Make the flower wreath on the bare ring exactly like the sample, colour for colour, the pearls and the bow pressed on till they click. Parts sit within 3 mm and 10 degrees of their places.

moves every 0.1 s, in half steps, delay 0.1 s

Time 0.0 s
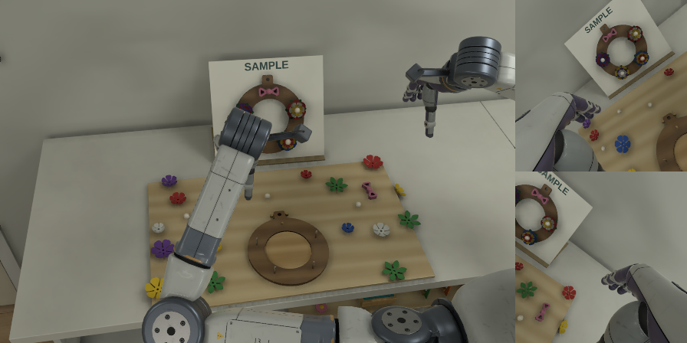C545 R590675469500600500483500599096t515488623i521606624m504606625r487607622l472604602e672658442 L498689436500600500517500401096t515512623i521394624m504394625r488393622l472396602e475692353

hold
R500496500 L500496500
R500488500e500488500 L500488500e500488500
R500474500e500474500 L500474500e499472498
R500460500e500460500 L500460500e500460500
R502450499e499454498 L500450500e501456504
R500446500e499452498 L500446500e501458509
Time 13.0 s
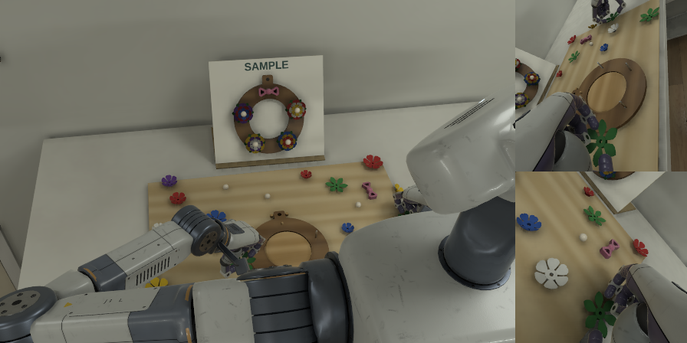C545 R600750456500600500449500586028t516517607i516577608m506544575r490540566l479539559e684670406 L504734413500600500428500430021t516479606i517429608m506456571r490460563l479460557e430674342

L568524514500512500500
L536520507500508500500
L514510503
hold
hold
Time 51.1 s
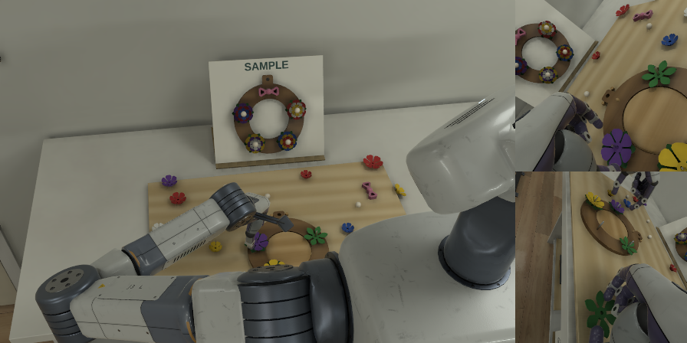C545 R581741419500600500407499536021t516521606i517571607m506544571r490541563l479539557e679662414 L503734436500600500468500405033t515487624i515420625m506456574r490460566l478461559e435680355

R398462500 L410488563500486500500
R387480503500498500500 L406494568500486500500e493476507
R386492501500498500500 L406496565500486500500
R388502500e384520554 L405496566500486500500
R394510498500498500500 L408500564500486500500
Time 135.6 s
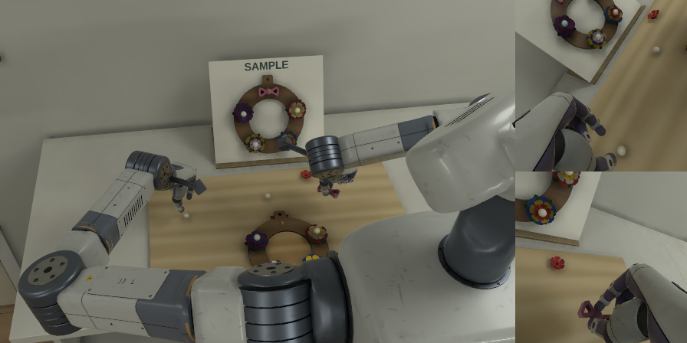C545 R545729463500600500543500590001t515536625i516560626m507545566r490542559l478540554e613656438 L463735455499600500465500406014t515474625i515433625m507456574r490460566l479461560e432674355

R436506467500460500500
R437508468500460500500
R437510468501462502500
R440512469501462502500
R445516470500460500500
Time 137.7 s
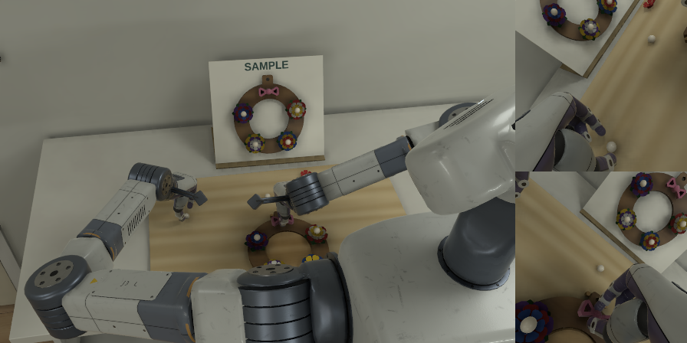C545 R521742450500600500481500598001t516536625i516560626m507545566r490542559l478540554e603661435 L463744455499600500465500406014t515474625i515433625m507456574r490460566l479461560e434678356

R500504500 L500508500
L500504500
hold
hold
Rt500504499i500496499 Lt500494500i500505500
Rt499500500i500499500
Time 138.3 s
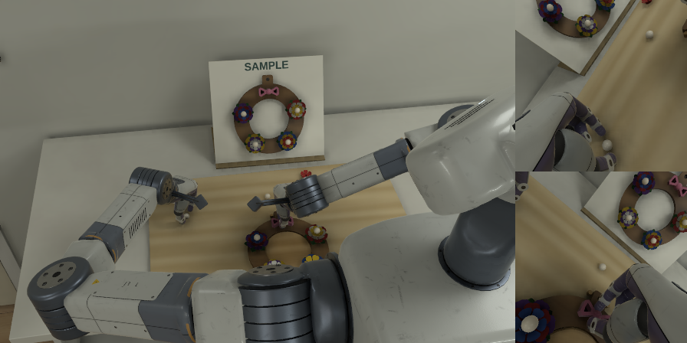C545 R521742450500600500481500598001t516536625i516560626m507545566r490542559l478540554e603662435 L463745455499600500465500406013t515473625i515433626m507456574r490460566l479461560e434678356

Rt500498500i500502500 Lt500494500i500506500
Rt500496500i500504500 Lt501494500i501506500
Li501506500
Rt500497500i500501500m500500501r500500501l500500501 Lt500494500i501507500
Rm500500502r500499503l500500502 Lt500498499i501503499
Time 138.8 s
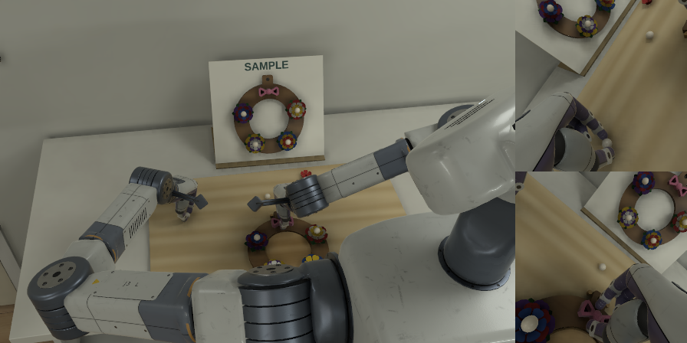C545 R521742450500600500481500598008t516531625i516564626m507545567r490542560l478540554e603662435 L464745455499600500465500406002t515465625i516440626m507456574r490460566l479461560e434678356

Rr500498503l500500503 Lt500494497i501507497m500500499r500500499l500500499
R500496500t499500500m500500502r500498503l500500503 Lm500500497r500500497l500500497
R501490502500502500500m500500502r500500502 Lt501493498i501507498
R502484503r500500502l500500502 Lm500500497r500500497l501500497
R501482502500502500500m499500502r500500502 Lm500500497r500500497
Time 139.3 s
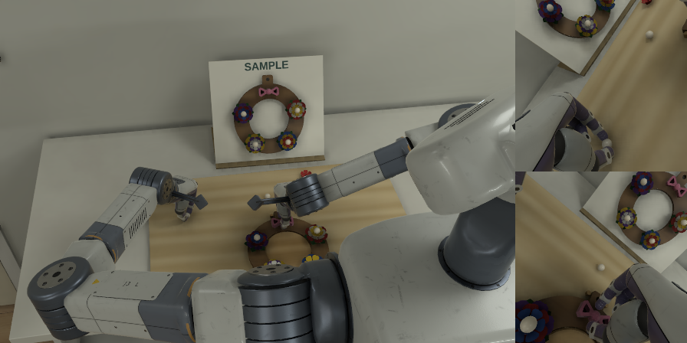C545 R521741450500600500481500598008t515531625i516563626m507544570r490540564l478540558e603661436 L463745455499600500465500406001t515465624i516441626m507456571r490460562l479461557e434678356

R499484503m499500502r500500502l501499502 Lm500500497l500499498
Rm500500502
Rm500500502 Lm500500498r500499499l500499498
Rm500500502
hold
Rt500507500i500494500m500499502
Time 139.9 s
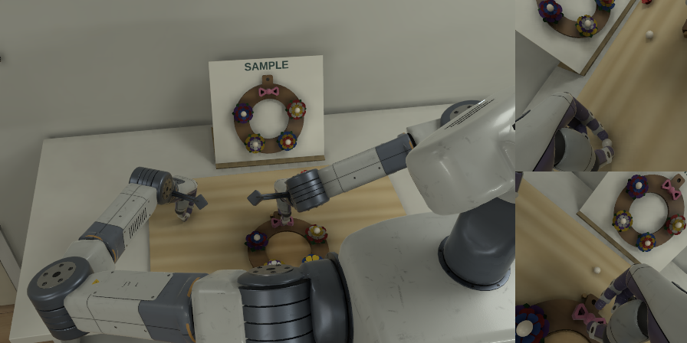C545 R521739450500600500482500598008t515531625i516563626m506544573r490540566l479539560e603659436 L463745455499600500465500406001t515465624i516441626m507456567r490459560l479460554e434678356

hold
Rt500507499i501493499
Rt500507499i501493499 Lr499499499
hold
R500506500t500504500i500496500
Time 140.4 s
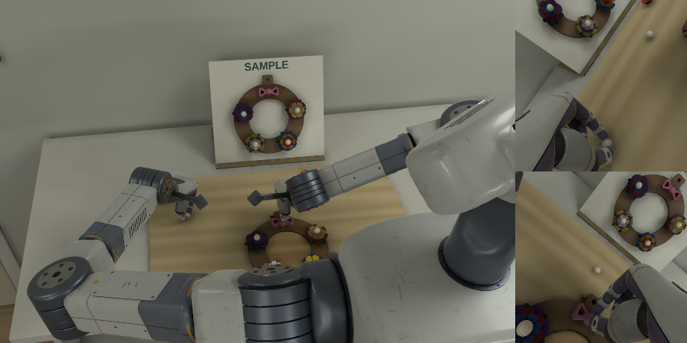C545 R521739450500600500482500598000t515541624i517554625m506543575r490540566l479539560e603659436 L463745455499600500465500406001t515465624i516441626m507456567r490458559l479459553e434678356

R500514500t500503499i500497499m500500499
R500518500t500508497i501492497m500500497r500501498l500500498
R500516500t500505498i501495498r500500497l500500497
R500518500t501509497i501492497m500500497
R500524500t501512496i502488496m500500497r500500497l501500498
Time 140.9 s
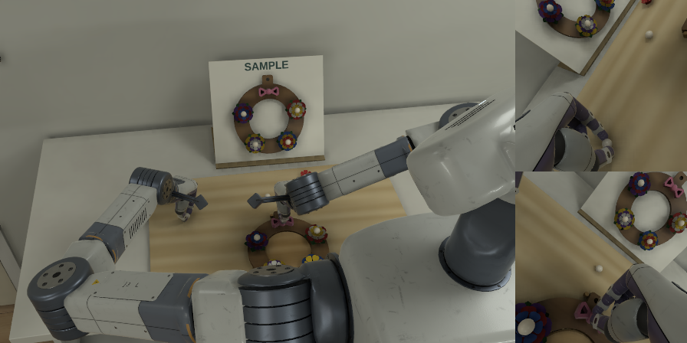C545 R521741450499600501482499598000t515542624i516553625m506543571r491540563l479539557e603661436 L464745455499600500465500406001t515465624i516441626m507456567r490458559l479459553e434678356

R501526502m500500497r500500497l501501498
R501528502t501507498i501493498m500500497l501501498
Rm500500497r500501498l500500498
hold
hold
R503506501t502505498i501495498m500501501r499501500l500501500 L498482504
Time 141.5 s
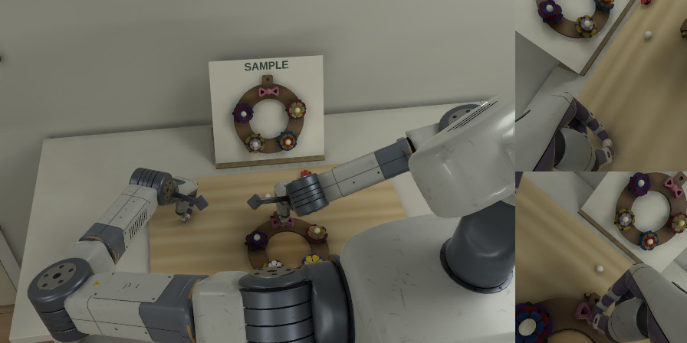C545 R521741450499600501482499598000t514542624i516552626m506543567r491541560l479540554e603661435 L464745455499600500465500406001t515465624i516441626m507456567r490458559l479459553e434678356

R503484505499498498500t501494500i499506500m500500503r499500502l500500502 L503460501
R511462526499490498500t501482500i499517500m500500506l500499504 L521442488
R521446551500482500500t500479500i498520500m500500503r500500502l500500503 L543440468
R531454573500478500500i499515500m500500502r500500502l500500503 L565448450e485470474
R538472590500478500500t500493500m500500502r500500502 L578464441
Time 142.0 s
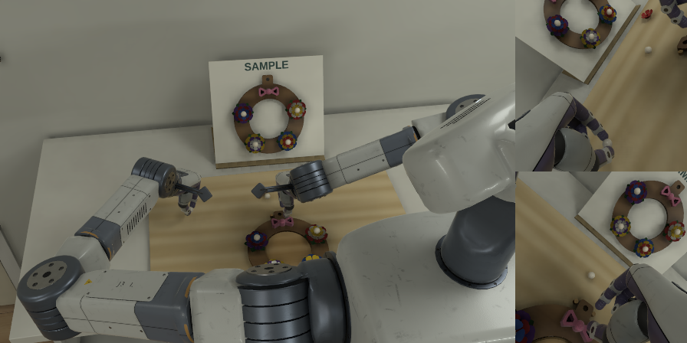C545 R524734457500600500474500596017t515524624i515570625m506544571r490541562l478540557e610654438 L469734451499600500466500406001t515465624i516442626m507456567r490458559l479459553e431673352

R540488604500478500500r500500502 L585480436499500498500
R540498604500478500500i500501500m500500502r500500502 L583490437
R541502605501476502500l501500501 L586492435
R539506595501478502500 L585496433
R532514578501480502500r500499501 L587500432
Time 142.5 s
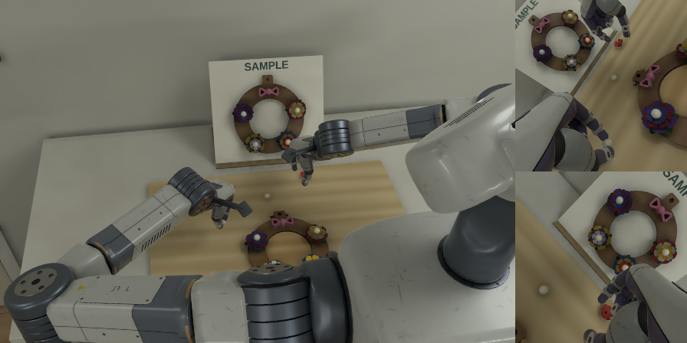C545 R534731483500600500455500589024t515520624i515574625m506543574r490541565l479539559e620652439 L491730435500600500466500406001t515465624i516442626m507456567r490458559l479459553e430673348

R522518556501482502500 L586504435
R512514531 L583510437
R504506512500496500500 L580514440
L565516450
L547518465
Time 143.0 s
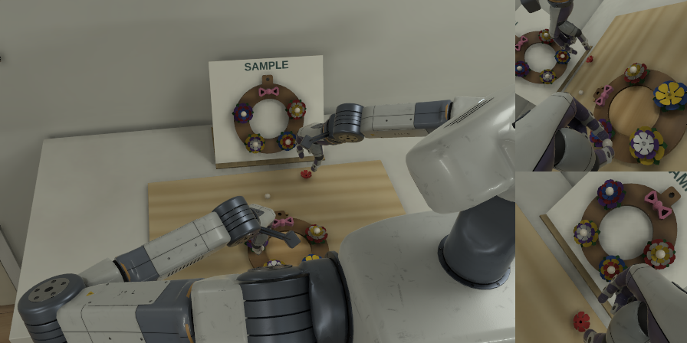C545 R538734493500600500446500584024t515520624i515574625m506543574r490540566l479539560e621654438 L512731419500600500466500406001t515465624i516442626m507456567r490458559l479459553e434682349

L525514483
hold
L500502500
hold
hold
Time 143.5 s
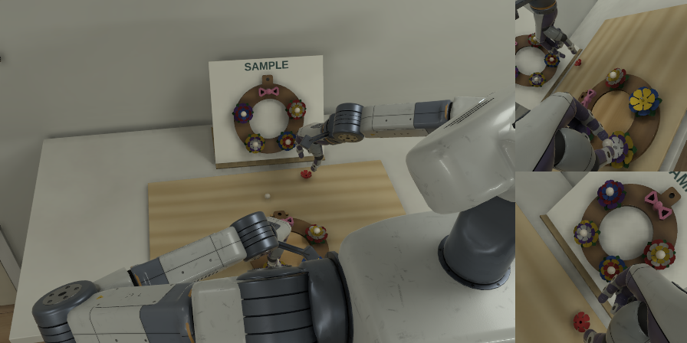C545 R538734493500600500446500584024t515520624i515574625m506543574r490540566l479539560e621654438 L516734415500600500465500406001t515465624i516442626m507456567r490458559l479459553e436684350

R501512497 L500506500
R501526497 L498512501
R501538497 L498514501
R500540500 L498514501
R500538500 L500512500
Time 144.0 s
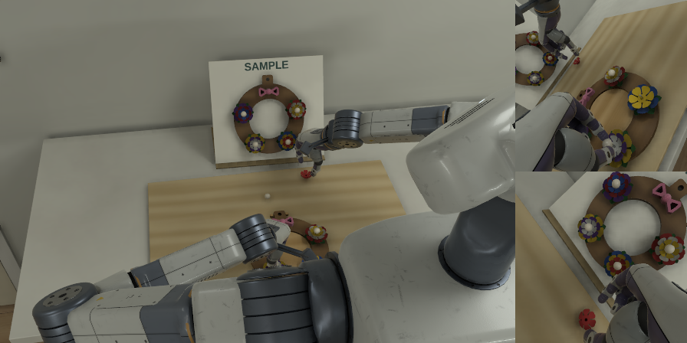C545 R538741492500600500446500584024t515520624i515574625m506543574r490540566l479539560e620658438 L516736415500600500465500406001t515465624i516442626m507456567r490458559l479459553e436685349

R501528502 L502510499
R500520500 L502506499
R500512500 L500504500
hold
R500502500
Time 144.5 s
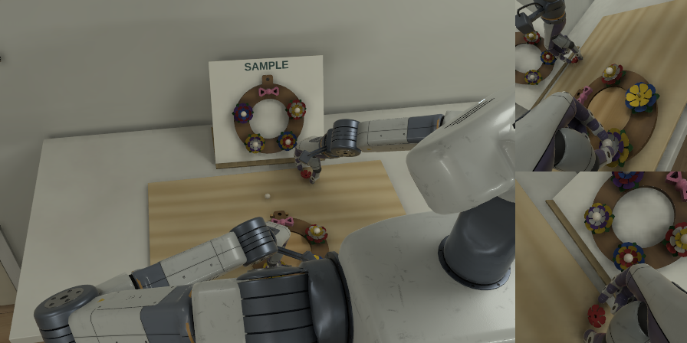C545 R538745492500600500446500584024t515520624i515574625m506543574r490540566l479539560e618661437 L516737415500600500465500406001t515465624i516442626m507456567r490458559l479459553e436686349

hold
hold
Rt500504500i500495500 Lt501497499i500503499
Lt500499500i500501500
Rt500504500i500495500 Lt500502500i500498500
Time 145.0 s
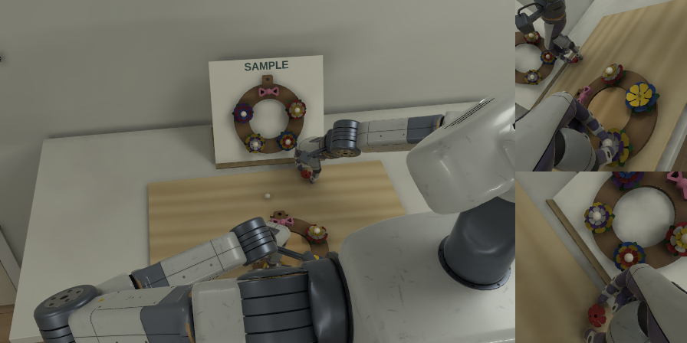C545 R538745492500600500446500584019t515523624i515571626m506543574r490540566l479539560e618661437 L516737415500600500465500406001t515465624i516441626m507456567r490458559l479459553e436686349

Rt500504500i500494500 Lt500504500i500496500
Lt500504500
Rt500503500i500494500
Rt500501500i500497499
Rt500502500i500497499m500500498r500501498l500500498 Lt500501500i499497500
